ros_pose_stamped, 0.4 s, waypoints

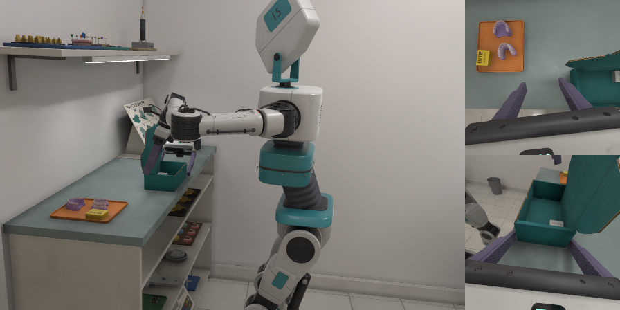R 548 -134 20, -11 82 -56, 99 13 0, 128. L 521 182 120, 35 8 -93, 23 -97 0, 79. Base. Camera -103 1579 547, 21 -95 -24, -97 -23 4
right_pose: {position: {x: 0.5481, y: -0.1345, z: 0.0202}, orientation: {x: -0.583, y: -0.662, z: -0.311, w: 0.354}}
right_gripper: {position: 0.1278}
left_pose: {position: {x: 0.5210, y: 0.1820, z: 0.1196}, orientation: {x: -0.977, y: -0.114, z: -0.181, w: 0.020}}
left_gripper: {position: 0.0787}
base: {forward: 0.0000, left: 0.0000, turn_left: 0.000}

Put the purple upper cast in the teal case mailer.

right_pose: {position: {x: 0.5482, y: -0.1344, z: 0.0199}, orientation: {x: -0.584, y: -0.663, z: -0.310, w: 0.353}}
left_pose: {position: {x: 0.6378, y: 0.2947, z: 0.1036}, orientation: {x: -0.970, y: -0.139, z: -0.198, w: 0.031}}
base: {forward: 0.0001, left: 0.0000, turn_left: 0.000}
